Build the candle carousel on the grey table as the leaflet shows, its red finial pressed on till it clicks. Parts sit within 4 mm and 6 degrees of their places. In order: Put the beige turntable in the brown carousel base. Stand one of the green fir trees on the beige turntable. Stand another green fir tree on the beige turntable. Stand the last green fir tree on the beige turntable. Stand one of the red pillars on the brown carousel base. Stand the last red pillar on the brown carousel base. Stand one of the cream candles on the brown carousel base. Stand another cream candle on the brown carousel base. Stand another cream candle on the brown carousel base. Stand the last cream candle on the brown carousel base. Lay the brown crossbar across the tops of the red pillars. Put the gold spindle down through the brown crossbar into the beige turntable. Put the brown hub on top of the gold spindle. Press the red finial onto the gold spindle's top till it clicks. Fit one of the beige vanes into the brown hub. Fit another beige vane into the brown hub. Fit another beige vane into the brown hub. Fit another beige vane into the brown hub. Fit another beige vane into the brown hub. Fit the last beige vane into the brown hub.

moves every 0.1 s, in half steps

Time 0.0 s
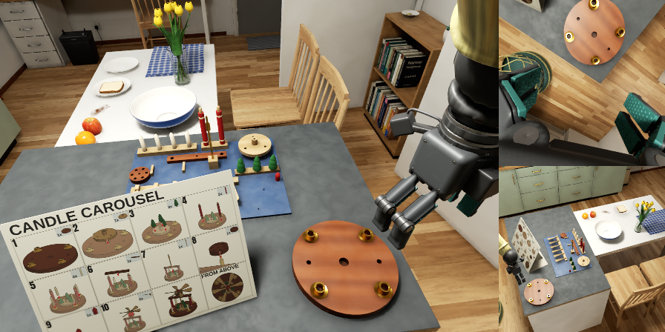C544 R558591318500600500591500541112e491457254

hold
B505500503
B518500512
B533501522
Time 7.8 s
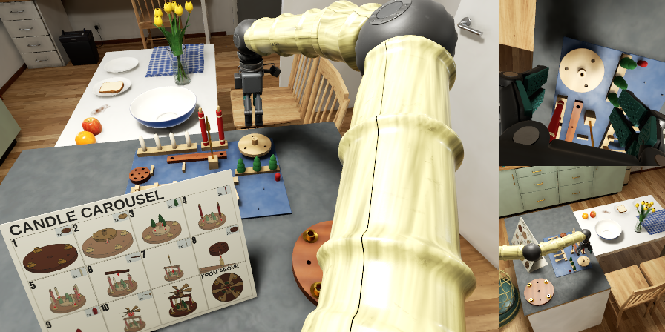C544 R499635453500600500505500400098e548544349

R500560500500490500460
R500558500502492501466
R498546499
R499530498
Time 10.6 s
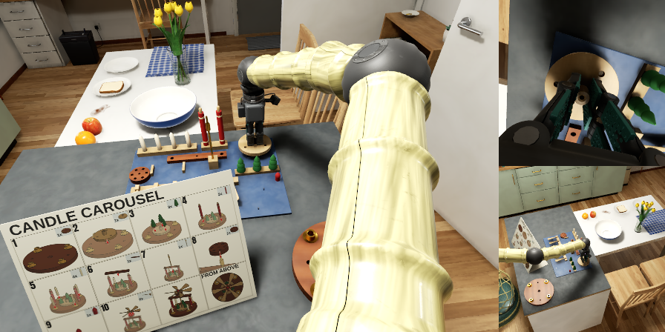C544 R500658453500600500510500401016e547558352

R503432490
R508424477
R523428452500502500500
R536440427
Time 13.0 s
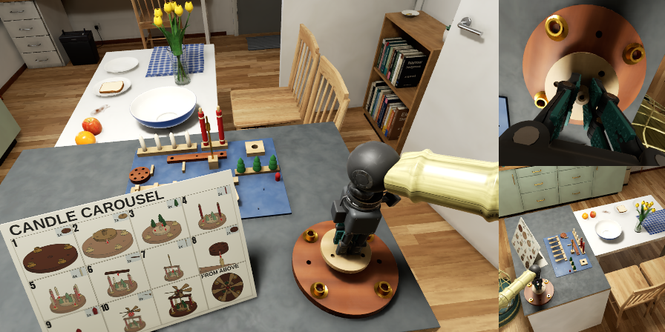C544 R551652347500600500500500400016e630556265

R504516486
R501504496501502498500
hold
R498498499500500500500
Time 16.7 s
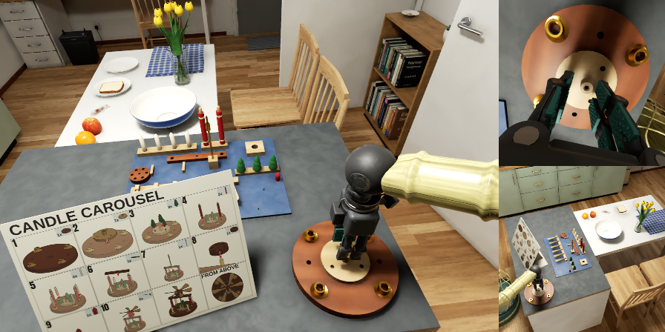C544 R550652349501600501499501400035e629555267

R463458575
R457466592500496500500
R453474597500496500500
R453478597500496500497
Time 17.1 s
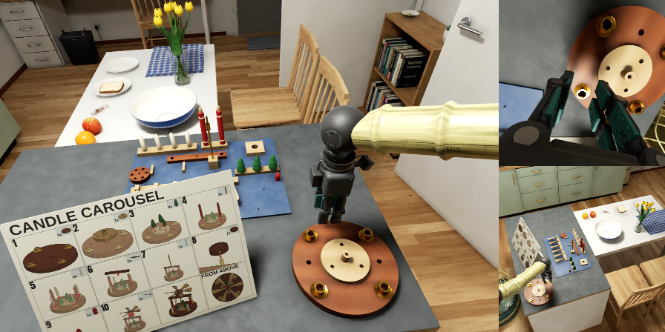C544 R541645369501600500502500400035e618541287

R453484597
R455488600502496501500e439478583
R454490602502496501500
R455492600502496501500
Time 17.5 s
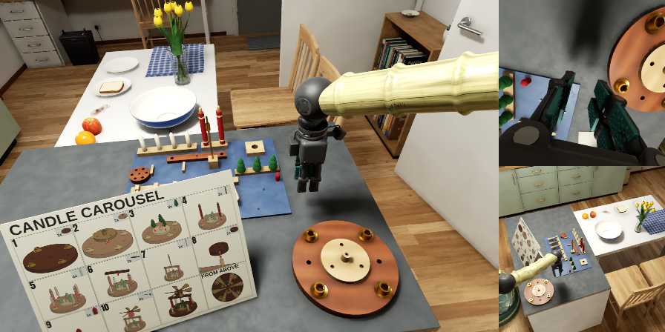C544 R531642391501600500505500400032e603534307

R452494601502496501500
R452500601502496501500
R455504600502496501500
R458508596502496501500
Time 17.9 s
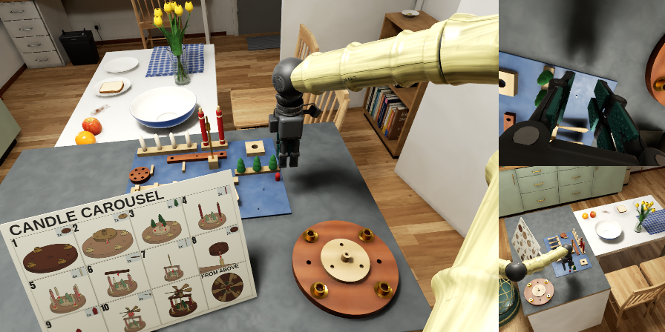C544 R520642413500600500508500400032e587534324

R459514591502496501500
R465520578502496501500
R477526554
R490526528
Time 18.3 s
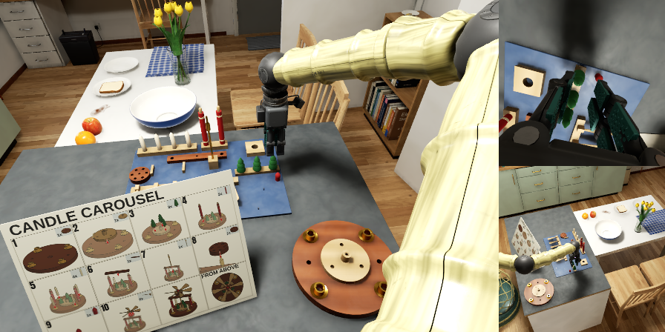C544 R514647428500600499510499401032e574540335

R497516510
R501504502
hold
hold
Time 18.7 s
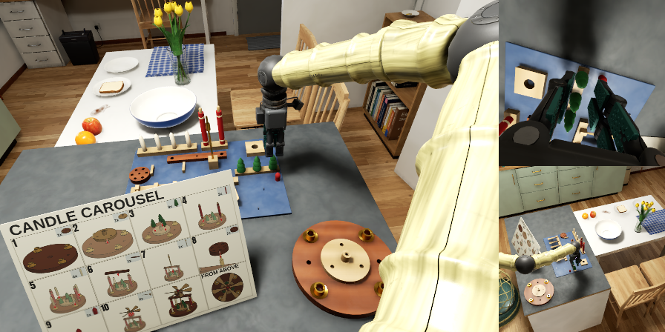C544 R513648429500600500510500401032e572541337

R500514500
R500528500
R500536500
R500534500
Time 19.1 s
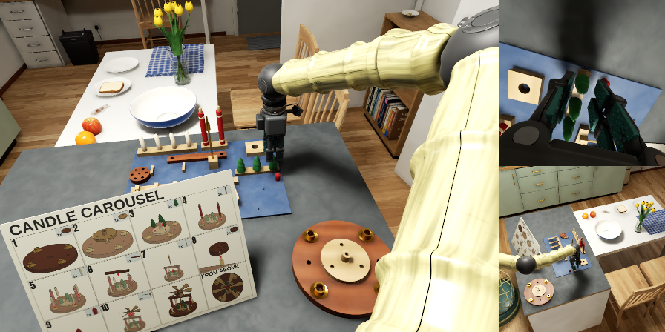C544 R514655429500600500510500401032e572544338

R500526500
R499518498
R499510498
hold
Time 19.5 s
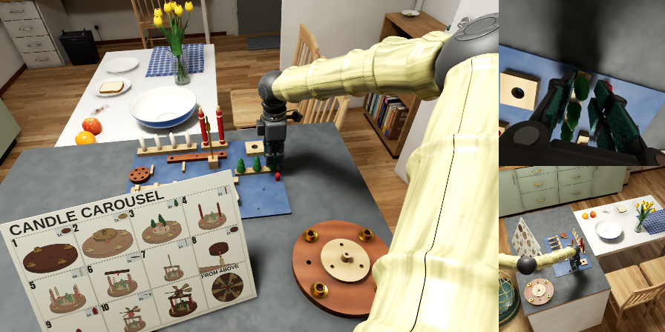C544 R514658429500600500510500401032e571546339

hold
R498498499500500500478
hold
hold
R500498500
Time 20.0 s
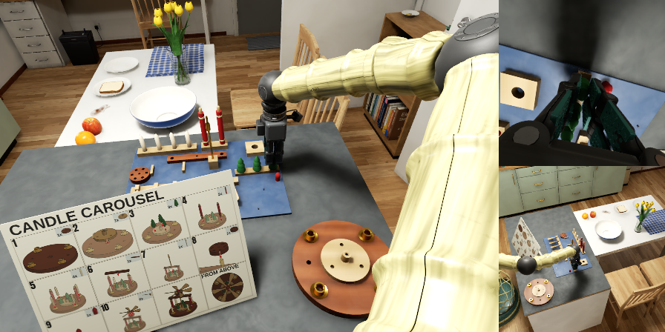C544 R514658429500600500510500401014e571546339

hold
hold
R498498499500500500496
R498498499500500500505
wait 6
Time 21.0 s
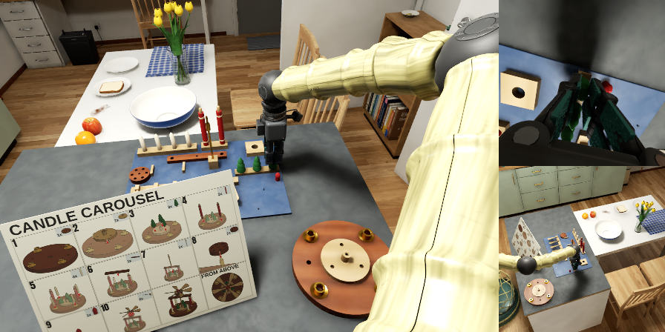C544 R514658429500600500510500401013e571546339

R498476499
R501456496
R511446476
R523450452500502500500
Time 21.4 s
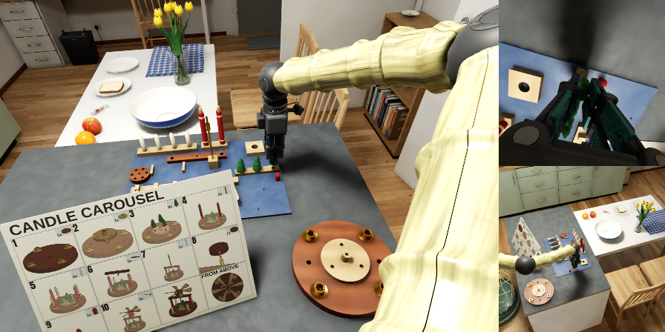C544 R515651427500600500510500401013e574542336

R535454431
R545462415498504499500
R550470406498504499500
R549474403498504499500
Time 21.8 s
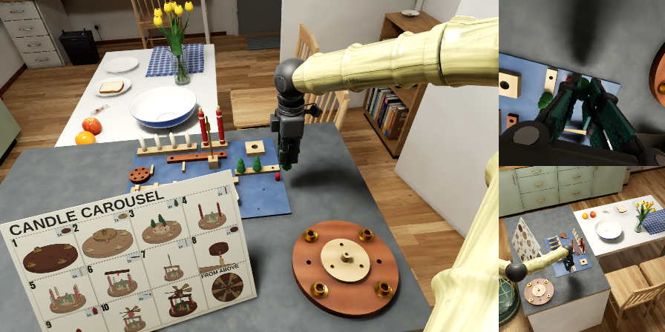C544 R524642410500600501508501400013e590535322

R549480403
R549484403498504499500
R551488402
R551488402498504499500
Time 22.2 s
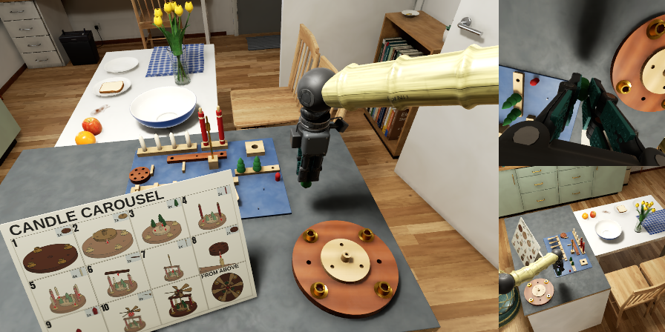C544 R533639391500600502506502400013e606534303

R550492404498504499500
R551496402498504499500
R549500403
R549504403498504499500
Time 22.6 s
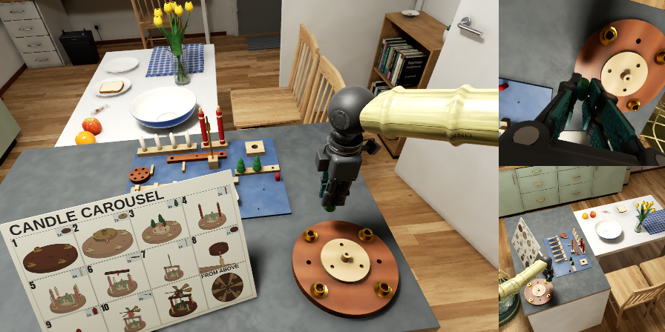C544 R546637368500600502503502400013e621541281

R549510403
R547516407498504499500
R542526418
R535536431499502498500
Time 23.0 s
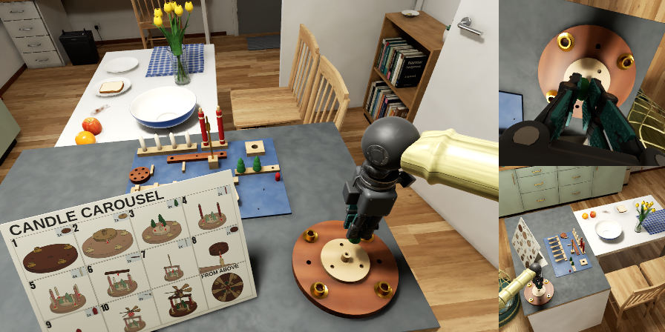C544 R556641348499600502500502400013e632561256

R523538454
R512534476
R505522491
hold
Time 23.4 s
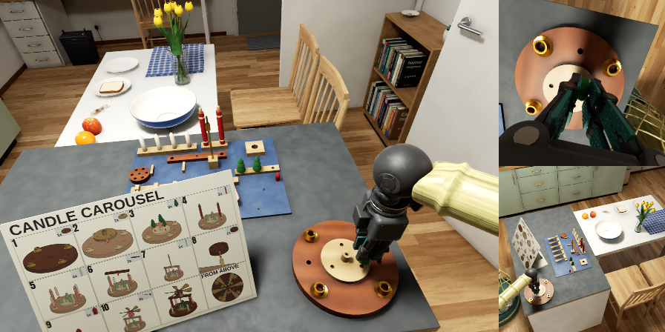C544 R559648341500600501500501400013e634571248

hold
hold
R500502500
R500508500
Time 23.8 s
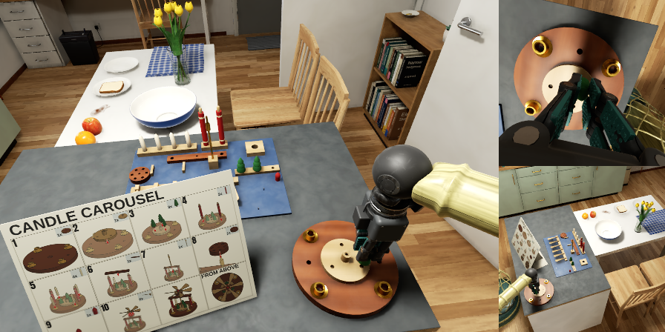C544 R559648341500600501500501400013e634570248

R501510498
R498508499
R498508499
R498508499
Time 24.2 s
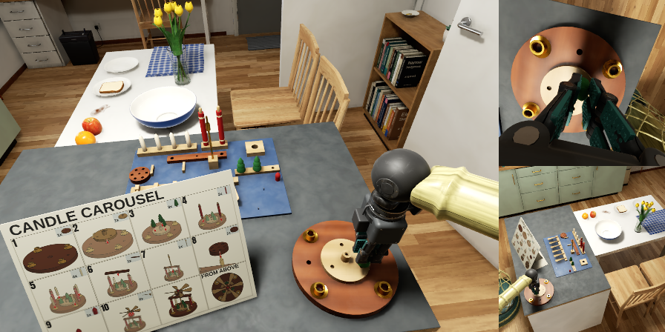C544 R560650341501600501500501400013e634570249

R498510499
R500510500
R500510500
R498508499
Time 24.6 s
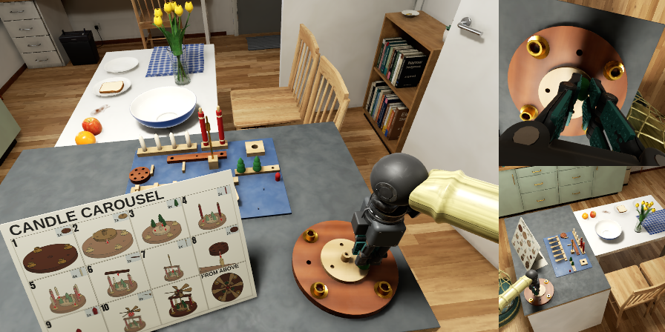C544 R560653341501600501500501400013e634570249

R498504499
hold
hold
R498500499500500500519
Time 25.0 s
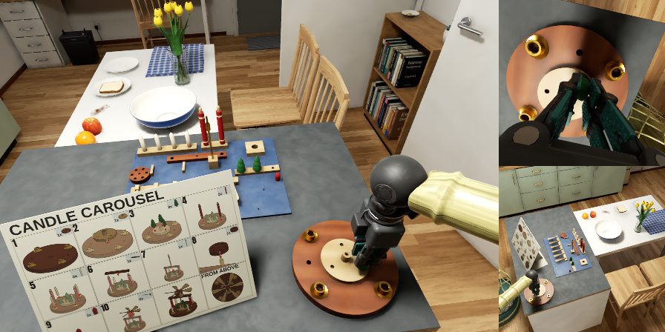C544 R560653341500600501500501400013e634569250

hold
hold
hold
hold
hold
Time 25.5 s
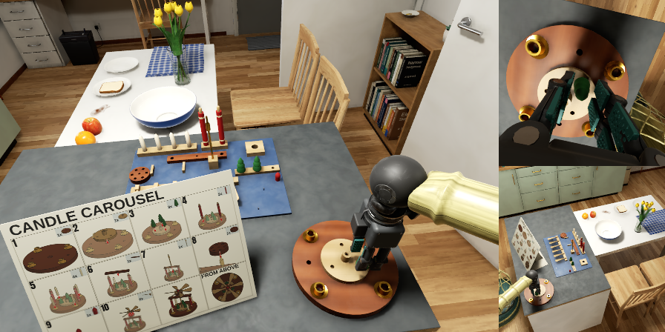C544 R559654341500600501500501400032e634569250

R498478499
R498458501
R491452510
R481454524
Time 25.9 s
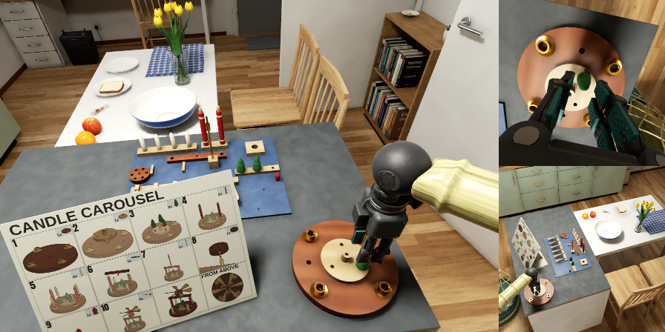C544 R558645343500600502500502400032e634569249

R467462545
R456472563500498500500e471404594
R449480575500496500500e459402607
R443486580e447412612
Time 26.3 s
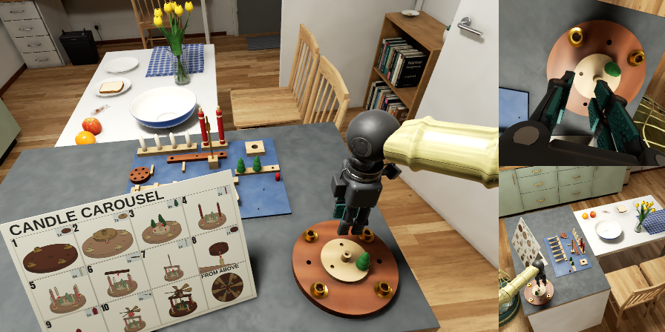C544 R549640357501600501502501400032e628550268

R442488584500498500500e442424611
R442490586499496502500
R440494587
R440498585502498501500
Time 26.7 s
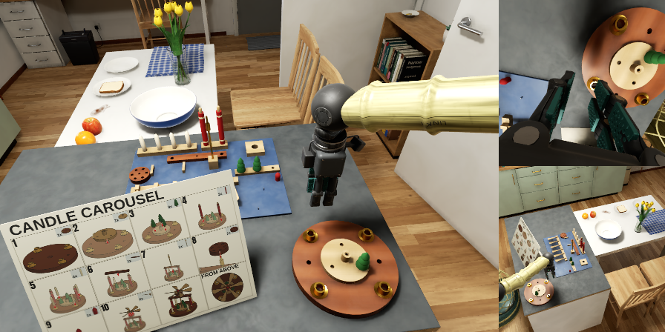C544 R536638376500600500504500400032e614535292

R440498585502496501500
R442502586
R442504586502498501500
R442504586502496501500
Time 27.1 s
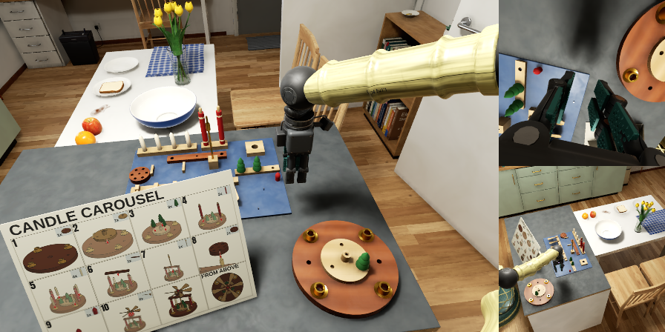C544 R523639395500600500506500400032e598531312

R442506586
R442510586502498501500
R442514586502496501500
R444516586502496501500
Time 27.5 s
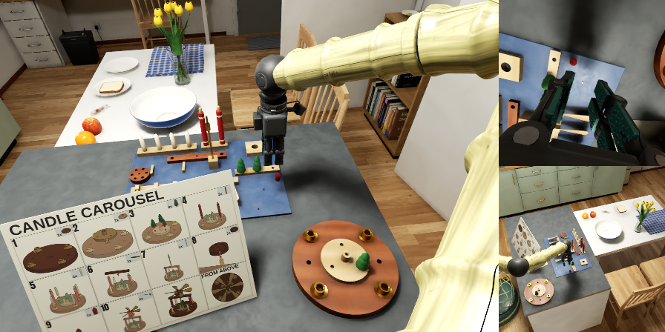C544 R510641414500600500509500400032e581532328

R448520577
R455524567502498501500
R468526549
R484526529502498501500
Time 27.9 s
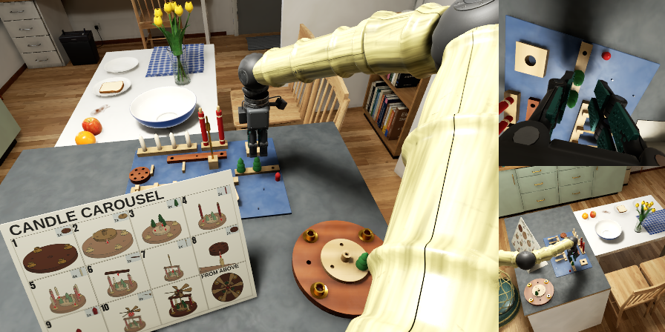C544 R502646426500600500510500401032e568538339

R494520513
hold
hold
hold
